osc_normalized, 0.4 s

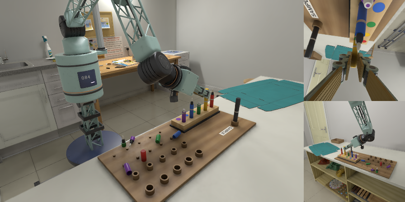R 946 229 136, 0 86 -50, -100 0 0, 16. Base. Camera 1399 -447 440, -72 58 -39, 64 76 -5

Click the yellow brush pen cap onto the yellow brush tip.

[0.000, 0.000, -0.024, 0.000, 0.000, 0.000, 1.00, 0.000, 0.000, 0.000]
